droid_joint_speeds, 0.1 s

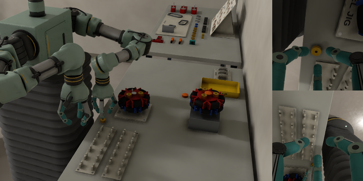R joints 102 67 -89 134 -118 117 46, 342 -298 1019, 0 0 -100, -95 30 0, 39, tips 0 -27 147, 24 13 147, -24 14 146. L joints 78 9 -95 122 -140 111 122, 318 -25 871, 0 0 -100, 71 71 0, 38, tips 0 27 146, 24 -14 147, -24 -13 146. Torso joints 367. Base. Camera 804 -1087 1651, -26 83 -50, 95 32 2

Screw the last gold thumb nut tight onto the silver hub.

[0.00, 0.00, 0.00, 0.00, 0.00, 0.00, 0.00, 0.73, 0.000, 0.000, 0.000, 0.000, 0.000, 0.000, 0.000, 0.000, 0.000, -0.03, 0.00, -0.03, -0.01, -0.03, -0.04, 0.01, 0.73, 0.000, 0.000, 0.000, 0.000, 0.000, 0.000, 0.000, 0.000, 0.000, 0.000, 0.000, 0.000, 0.00]
